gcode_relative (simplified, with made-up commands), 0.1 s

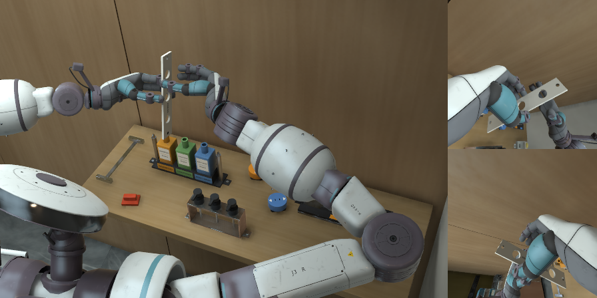R 684 -110 401, 24 97 2, 94 -22 -27, 68, tips 21 14 154, 34 102 155, 9 102 155. L 680 -70 351, -24 -97 0, -94 23 26, 37, tips 21 -28 153, 34 -85 155, 9 -86 155. Camera -487 -535 1301, 70 19 -68, 20 -98 -7

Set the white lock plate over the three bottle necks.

T1 G91 G1 X0.6 Y4.7 Z-0.7 A0.0 B0.0 C0.0 S67.6
T2 G91 G1 X0.0 Y0.0 Z0.0 A0.0 B0.0 C0.0 S23.0
